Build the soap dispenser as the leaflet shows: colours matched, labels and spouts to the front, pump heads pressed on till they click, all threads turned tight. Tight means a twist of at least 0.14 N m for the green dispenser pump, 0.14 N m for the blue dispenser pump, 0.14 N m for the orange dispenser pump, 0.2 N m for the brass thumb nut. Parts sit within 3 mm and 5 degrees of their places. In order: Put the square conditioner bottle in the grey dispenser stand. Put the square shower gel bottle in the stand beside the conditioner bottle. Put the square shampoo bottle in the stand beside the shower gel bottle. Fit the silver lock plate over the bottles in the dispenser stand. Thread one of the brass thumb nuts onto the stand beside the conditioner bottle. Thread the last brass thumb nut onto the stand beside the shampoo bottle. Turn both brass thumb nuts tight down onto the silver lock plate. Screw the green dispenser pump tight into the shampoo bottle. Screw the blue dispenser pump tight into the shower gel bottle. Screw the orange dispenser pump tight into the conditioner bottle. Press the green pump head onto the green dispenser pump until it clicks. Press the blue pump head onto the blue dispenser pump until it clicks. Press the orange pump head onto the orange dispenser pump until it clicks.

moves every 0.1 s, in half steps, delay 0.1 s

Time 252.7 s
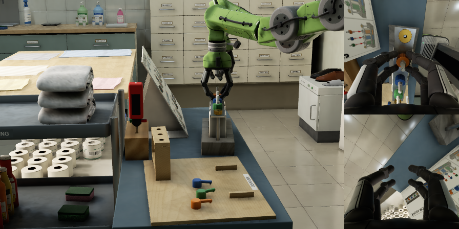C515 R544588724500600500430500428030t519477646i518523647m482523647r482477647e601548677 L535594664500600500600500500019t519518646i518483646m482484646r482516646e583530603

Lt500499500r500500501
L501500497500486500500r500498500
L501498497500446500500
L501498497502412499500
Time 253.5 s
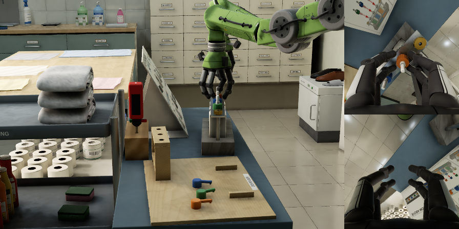C515 R544588724500600500430500428030t519477646i518523647m482523647r482477647e601548677 L535594664500600500575500566022t519519646i518481646m482481646r482520647e583532603

L502498499501396502500
L503498497500412500500
L503498497500452500500
hold
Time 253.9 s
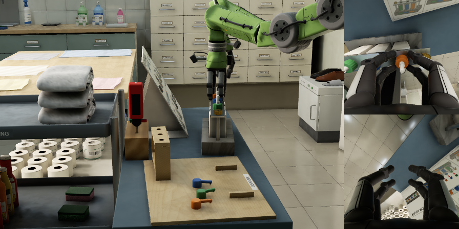C515 R544588724500600500430500428030t519477646i518523647m482523647r482477647e601548677 L535594664500600500513500599022t519519646i518481646m482481646r482520647e583534603

hold
hold
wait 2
L501500497
hold
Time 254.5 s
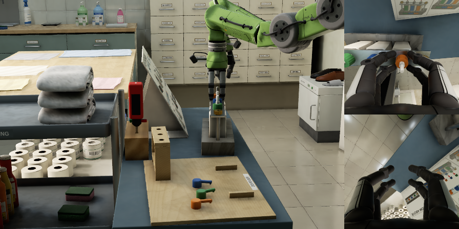C515 R544588724500600500430500428030t519477646i518523647m482523647r482477647e601548677 L535594664500600500507500600022t519519646i518481646m482481646r482520647e583535603

hold
hold
Lt500496500i500504500m500504500r500496500
Lt500495500m500505500r500495500
Lt500495500i500504500m500505500r500495500
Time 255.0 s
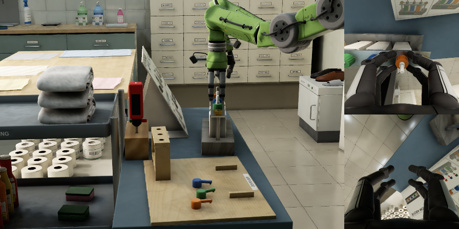C515 R544588724500600500430500428030t519477646i518523647m482523647r482477647e601548677 L535594664500600500507500600018t519517647i518482646m482482647r482518647e583535603

Lt500495500i500504500m500505500r500495500
Lt500495500i500504500m500505500r500495500
Lt500495500i500504500m500505500r500494500
Lt500495500i500504500m500501500r500499500
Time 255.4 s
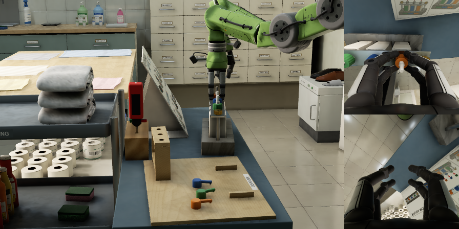C515 R544588724500600500430500428030t519477646i518523647m482523647r482477647e601548677 L535594664500600500507500600008t519511647i518487646m482487647r482513647e583535603

Lt500501500i500505500
Li500505500m500500499
Li500505499
Lt500498499i500502499m500503499r500497499
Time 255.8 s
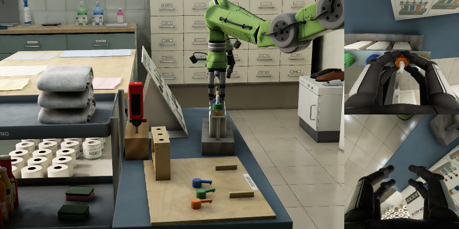C515 R544588724500600500430500428030t519477646i518523647m482523647r482477647e601548677 L535594664500600500507500600004t519511647i518491647m482487647r482513647e583535603

Lt500492497i500509496m500510496r500489495
Lt500487495i500516492m500517493r500482492
Lt500487494i500519490m500520491r500479490
L502498499500514500500t499490495i500515492m500517492r500482492
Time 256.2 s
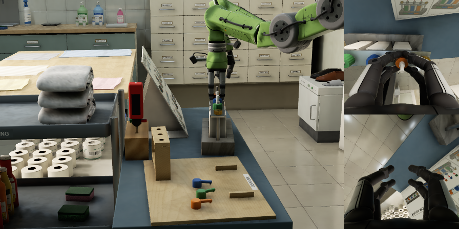C515 R544588724500600500430500428030t519477646i518523647m482523647r482477647e601548677 L535594664500600500507500600000t519505645i518495645m482491646r482511646e583535603

L502498499500554500500t499493496m500515493
L501496497500588500500i500513494
L501496497501602502500t499493497i500514493m500515493r500482492
L501498497501602502500t499492496i500515492m500517492r500480491
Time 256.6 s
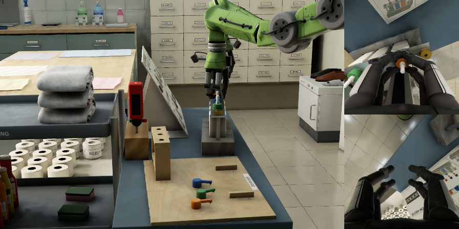C515 R544588724500600500430500428030t519477646i518523647m482523647r482477647e601548677 L535595664500600499549500587000t519504644i518496645m482493645r482511646e583534603

L502498499500602500500m500516492
L502496499502604499500
L502496499502604499500
L504496498500588500500t498494497i500519491
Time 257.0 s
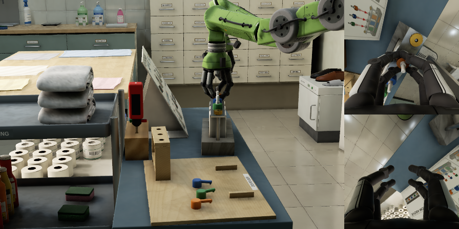C515 R543588724500600500430500428030t519477646i518523647m482523647r482477647e601548677 L535595664500600500595500531000t521501643i518493646m482498644r482509646e583532603

L504496498500550500500t498494497r500482491
Li500521490
Lm500509495r500481491
hold
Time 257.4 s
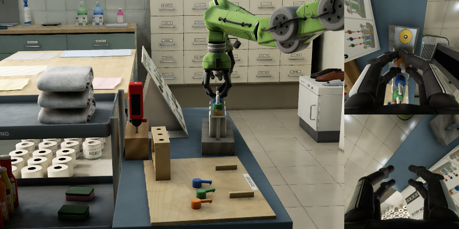C515 R544588724500600500430500428030t519477646i518523647m482523647r482477647e601548677 L535595664500600500600500501000t521500643i518491647m482501643r482508646e583530603

Lt499496498i500521490m500507496r500483492
Lt499505501i500509495m500497500r500493496
Lt498518503i500492499m500482503r500509500
Lt498521504i500484500m500475504r500516501
Lt498525504m500473504r500517501
L503498497t498515502i500489501m500481502r500511501
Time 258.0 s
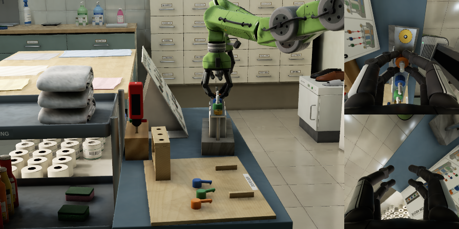C515 R544588724500600500430500428030t519477646i518523647m482523647r482477647e601548677 L535594664500600500600500501013t520514645i518485646m482489645r482515646e583530603

Lt498505500i500496500m500494500r500504500
Lt499499500m500501500
L501488497
L501462497
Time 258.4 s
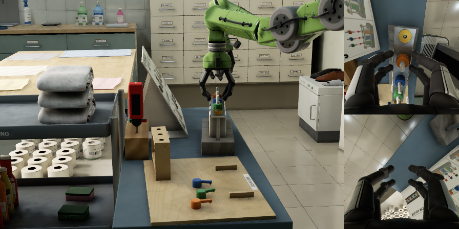C515 R544588724500600500430500428030t519477646i518523647m482523647r482477647e601548677 L535594664500600500600500500036t518526647i518475647m482473647r482526647e583530603

L503436497
Re498502501 L503420492e498460501
L500426474500490500500
L493454433500472500500
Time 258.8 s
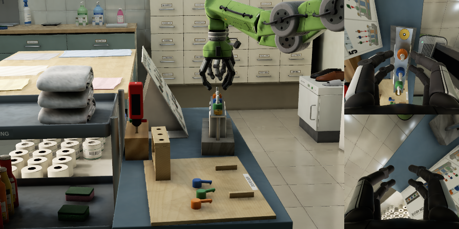C515 R544588724501600500430500428030t519477646i518523647m482523647r482477647e601549677 L535583664500600500600500500034t518525647i518475647m482475647r482525647e583526603

L490484395497454499500
L486498375497446499500
L486506371499444498500
L489514372499444498500
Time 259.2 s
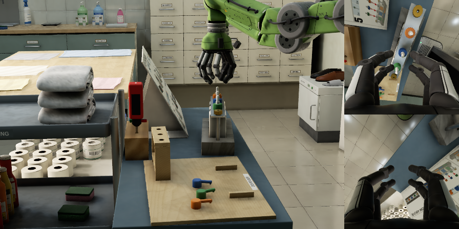C515 R544588724500600500430500428030t519477646i518523647m482523647r482477647e601549677 L533577646500600501596500528034t518525647i518475647m482475647r482525647e586528590

L487520373497444499500
Re498502501 L486526375497444499500e527512441
L489532377497444499500
L489538377497446499500
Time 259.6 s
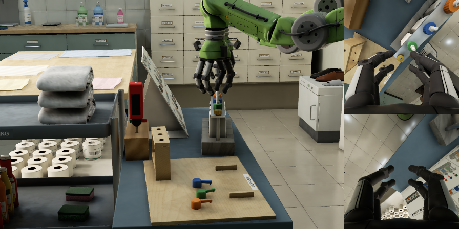C515 R544588724500600500430500428030t519477646i518523647m482523647r482477647e600549677 L530581620500600501577499563034t518525647i518475647m482475647r482525647e592533576

L489542377497446499500
L487544377497446499500
L488544379497446499500
L488544379498448501500
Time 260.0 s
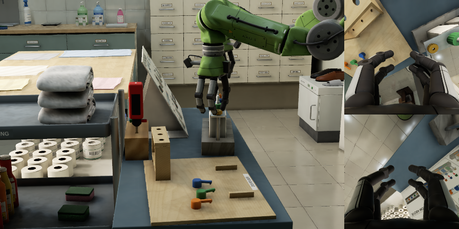C515 R544588724500600500430500428030t519477646i518523647m482523647r482477647e600549677 L527589594500600501547499588034t518525647i518475647m482475647r482525647e598538566

L488546379498448501500
L488546381498448501500
L488544381498446501500
L488544381498446501500
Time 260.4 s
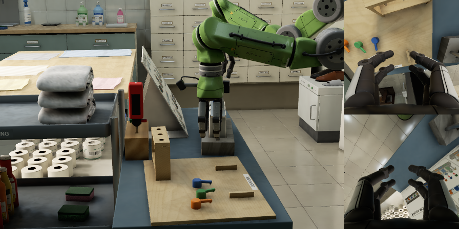C515 R544588724500600500430500428030t519477646i518523647m482523647r482477647e600549677 L524599570501600501511499599034t518525647i518475647m482475647r482525647e600543560

L489544383498448501500
L489542387498450501500
L489538398496456502500
L492528421496466502500
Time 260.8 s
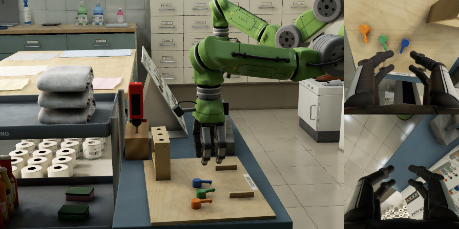C515 R544588724500600500430500428030t519477646i518523647m482523647r482477647e600549677 L521608545501600501473499596034t518525647i518475647m482475647r482525647e597546555

L498518449498478501500
L499508477498490501500
L501502493
hold
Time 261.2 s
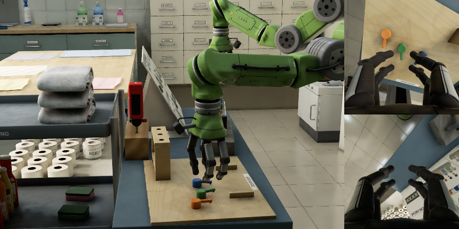C515 R544588723500600500430500428030t519477646i518523647m482523647r482477647e600549677 L520612534500600501456500590034t518525647i518475647m482475647r482525647e594547552

hold
hold
hold
hold
hold
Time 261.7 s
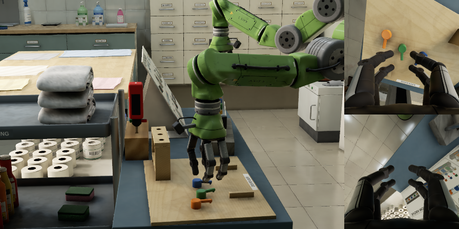C515 R544588724500600500430500428030t519477646i518523647m482523647r482477647e600549677 L520612534500600500456500590034t518525647i518475647m482475647r482525647e594547552

hold
L501500502
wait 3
L502522499500502500500e497518499
L502546499500506500500e497522499
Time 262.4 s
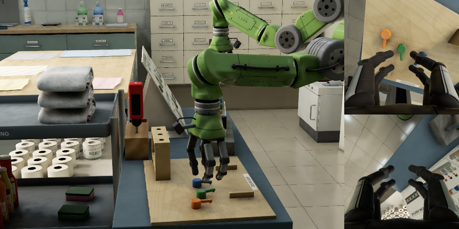C515 R544588724500600500430500428030t519477646i518523647m482523647r482477647e600549677 L519612534500600500456500590034t518525647i518475647m482475647r482525647e594547552

L503554501500506500500
L501544502
L502526499501502502500
L502510499
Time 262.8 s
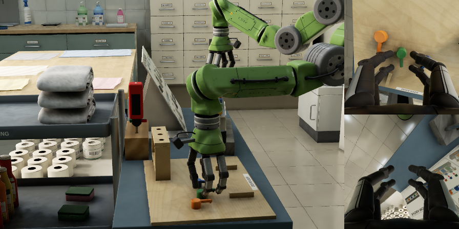C515 R544588724500600500430500428030t519477646i518523647m482523647r482477647e600550677 L519622534501600500459500591034t518525647i518475647m482475647r482525647e594551552

hold
hold
L502498499t500497500i500503500m500503500r500497500
Lt500495500i500505500m500505500r500495500
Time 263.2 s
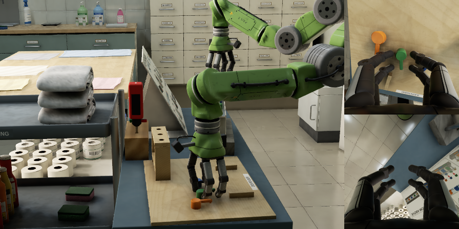C515 R544588724500600500430500428030t519477646i518523647m482523647r482477647e600550677 L519624534500600500460500592034t518525647i518475647m482475647r482525647e594551552

Lt500495500i500505500m500505500r500495500
Lt500495500i500505500m500505500r500495500
Lt500495500i500505500m500505500r500495500
Lt500495500i500505500m500505500r500495500
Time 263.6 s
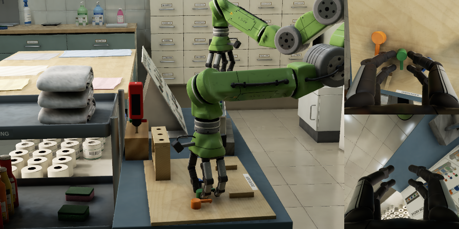C515 R544588724500600500430500428030t519477646i518523647m482523647r482477647e600550678 L519624534500600500460500592022t518519647i518481647m482481647r482520647e594551552

Lt500500499i500501500m500505500r500495500
Lt500501499m500505500r500495500
Lm500505500r500495500
Lm500505500r500495500
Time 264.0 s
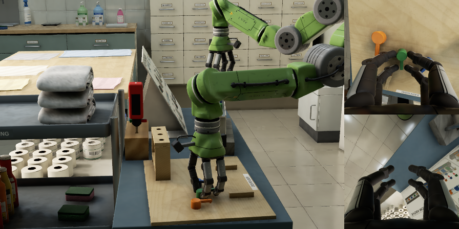C515 R544588724500600500430500428030t519477646i518523647m482523647r482477647e600550677 L519623534500600500460500592022t518519646i518481647m482487647r482514647e594551552

Lm500505500r500495500
Lm500506500r500497500
Lt500492497i500514495m500512494r500488494
Lt500483493i500526488m500524486r500476486
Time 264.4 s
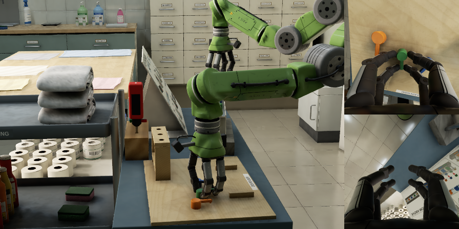C515 R544588724500600500430500428030t519477646i518523647m482523647r482477647e600550677 L519623534500600500460500592021t518519646i518482647m482490648r482511648e594551552

L503496501t500477490i500534482m500532479r500467479
L505478513500502500500t500478490i500532483
L510458533500504500500
L515450565500508500500r500469481
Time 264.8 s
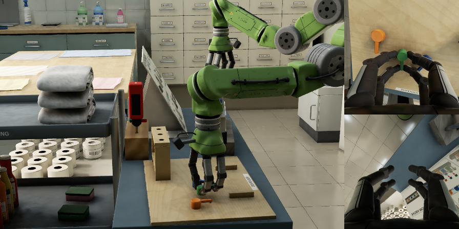C515 R543588724500600500430500428030t519477646i518523647m482523647r482477647e600550678 L520621536500600500461500592017t518517646i518484646m482492646r482510646e595551553

L521450591499514498500
L525450605499516498500
L525450609502516499500
L525450609502514499500
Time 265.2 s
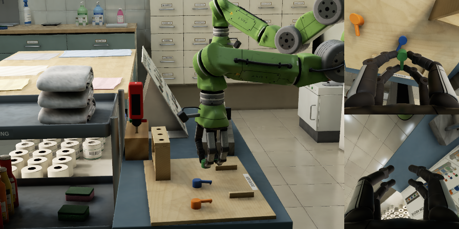C515 R544588724500600500430500428030t519477646i518523647m482523647r482477647e600550677 L524610555500600499469501595017t518517646i518484646m482492646r482510646e601549557

L525450609501514497500
L525450609503516497500
L525450609503516497500
L525450609501516497500
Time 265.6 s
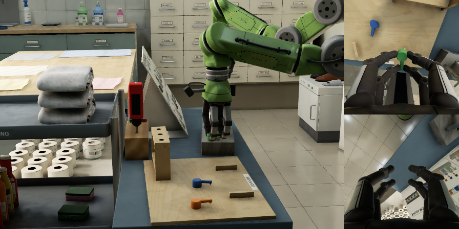C515 R544588724500600500430500428030t519477646i518523647m482523647r482477647e600550678 L529600578500600499480501598017t518517646i518484646m482492646r482510646e603547561

L525450609502516499500
L525448609504516498500
L527448608504514498500
L527450608501514497500t500478489m500530481
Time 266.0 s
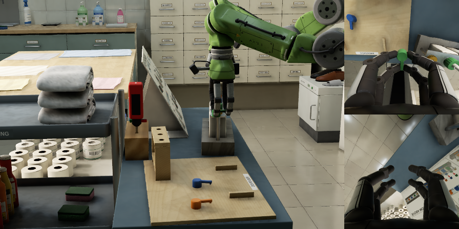C515 R544588724500600500430500428030t519477646i518523647m482523647r482477647e600550677 L534589601501600499491501600017t518517646i518484646m482492646r482510646e601543566

L525450609501516497500
L523452605502516499500
L523460595502514499500
L518486568502510499500
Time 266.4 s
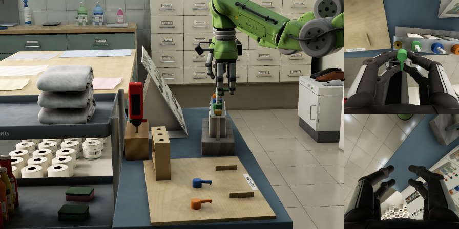C515 R544588724500600500430500428030t519477646i518523647m482523647r482477647e600550677 L539579624501600499502501600016t518517645i518484646m482492646r482510646e596537575

L511510541
L504516516502502499500
L503506501
hold
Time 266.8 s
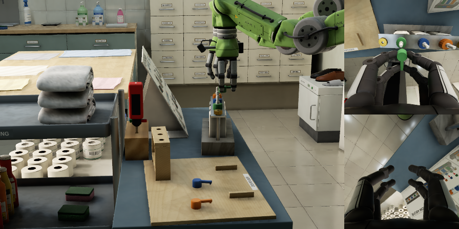C515 R544588724500600500430500428030t519477646i518523647m482523647r482477647e600550677 L541580632502600499506501600016t518517645i518484646m482492646r482510646e594536581

L503498497503500501500
hold
hold
hold
L488502497
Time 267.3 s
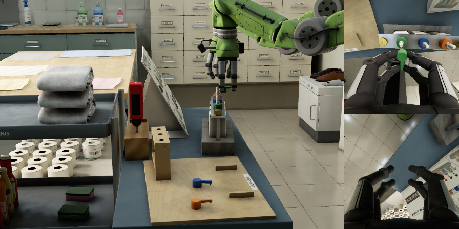C515 R544588724500600500430500428030t519477646i518523647m482523647r482477647e600550677 L541580632502600500506500600016t518517645i518484646m482492646r482510646e594536580

L477504497500502500500
L481506497
L493508499
L501506497
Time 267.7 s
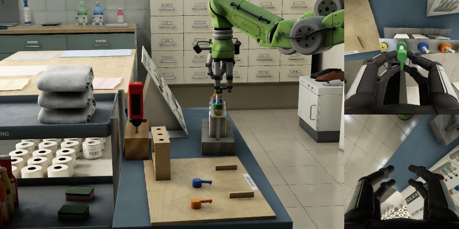C515 R544588724500600500430500428030t519477646i518523647m482523647r482477647e600550677 L537581632502600500507500600016t518517645i518484646m482492646r482510646e592536581

hold
hold
hold
hold
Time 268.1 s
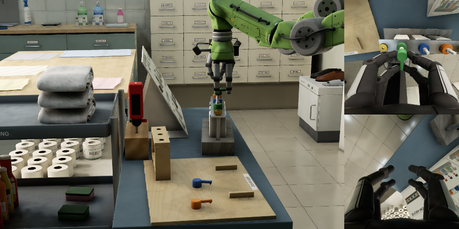C515 R544588724500600500430500428030t519477646i518523647m482523647r482477647e600550677 L537582632502600500507500600016t518517645i518484646m482492646r482510646e592537581

L501500497
hold
L503498497
L503498497t500478489m500529482r500469482
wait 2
L501502497
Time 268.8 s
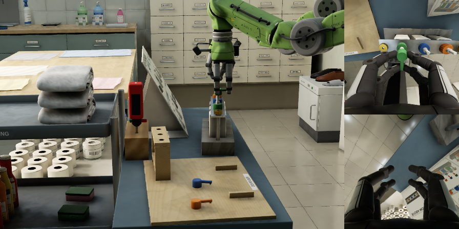C515 R544588724500600500430500428030t519477646i518523647m482523647r482477647e600550677 L537582631502600500507500600016t519516645i518484646m482492646r482510646e592537581

L501506497
L501510497
L503510497
L503510497
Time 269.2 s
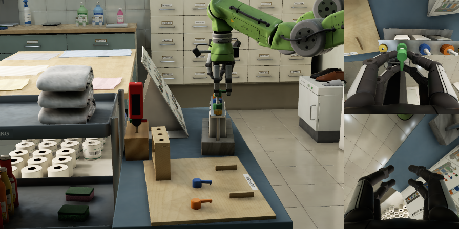C515 R544588724500600500430500428030t519477646i518523647m482523647r482477647e600550677 L537584631502600500507500600016t519516645i518484646m482492646r482509646e592537581

L503512497
L503514497
L503516497
L503520497
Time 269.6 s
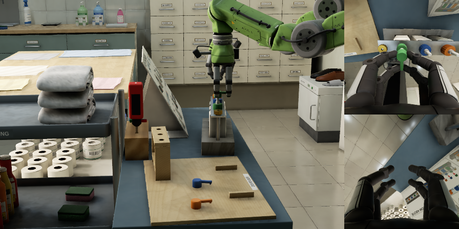C515 R544588724500600500430500428030t519477646i518523647m482523647r482477647e600550677 L537585631501600500507500600016t519516645i518484646m482492646r482509646e592538581

L503522497
hold
hold
L499500498500500500500
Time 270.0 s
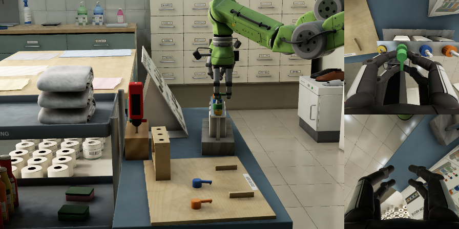C515 R544588724500600500430500428030t519477646i518523647m482523647r482477647e600550678 L537586631501600500507500600016t519516645i518484646m482492646r482509646e592539581

hold
Li500533482r500470482
hold
hold
L501498497
